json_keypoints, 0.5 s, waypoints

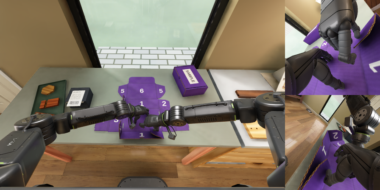R 382 -31 897, 2 12 -99, 20 97 12, 28, tips 14 11 90, 13 68 91, 6 37 63, -8 34 56, -18 33 50. L 457 7 874, 1 -2 -100, -58 82 -3, 74, tips 13 5 104, 17 -81 105, 4 -82 105, -10 -81 102, -23 -81 89. Base. Head 0 52. Camera 125 1 1520, 62 0 -79, 0 -100 0
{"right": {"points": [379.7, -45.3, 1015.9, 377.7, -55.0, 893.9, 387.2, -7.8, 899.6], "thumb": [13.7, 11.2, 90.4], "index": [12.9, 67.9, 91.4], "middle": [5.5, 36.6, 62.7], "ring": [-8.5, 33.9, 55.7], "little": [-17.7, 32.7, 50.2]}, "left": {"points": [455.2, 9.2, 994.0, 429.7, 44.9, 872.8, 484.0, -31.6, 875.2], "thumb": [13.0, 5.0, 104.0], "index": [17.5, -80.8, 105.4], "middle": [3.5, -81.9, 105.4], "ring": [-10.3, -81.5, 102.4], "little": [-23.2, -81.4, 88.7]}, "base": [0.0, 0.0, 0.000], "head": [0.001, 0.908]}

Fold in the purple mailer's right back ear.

{"right": {"points": [405.1, -97.8, 1081.6, 408.5, -96.3, 959.2, 427.6, -52.9, 969.9], "thumb": [12.7, 11.0, 90.5], "index": [12.6, 67.5, 91.1], "middle": [5.6, 36.5, 62.7], "little": [-17.3, 32.3, 50.7]}, "left": {"points": [456.6, 9.0, 983.4, 433.7, 40.3, 863.1, 479.5, -24.0, 863.6], "thumb": [12.8, -3.6, 105.0], "index": [17.4, -80.6, 105.4], "middle": [2.5, -82.9, 106.4], "little": [-23.3, -82.3, 88.5]}}
